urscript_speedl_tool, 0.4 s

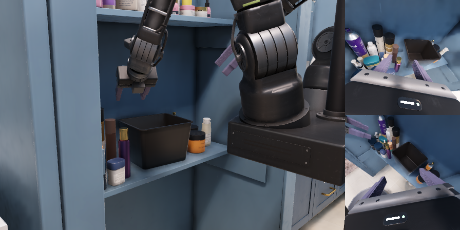R 185 81 1214, -65 76 11, -9 -21 97, 110. L -133 161 1034, -25 58 77, 95 0 31, 68. Camera 476, 0 21 98, 100 -1 0

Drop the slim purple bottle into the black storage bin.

speedl(in_tool([0.000, 0.000, 0.000, 0.00, 0.00, 0.00]), a=5) # right
rq_move(0) # right
speedl(in_tool([-0.131, 0.000, 0.192, 0.13, -0.18, -0.12]), a=5) # left
rq_move(97) # left
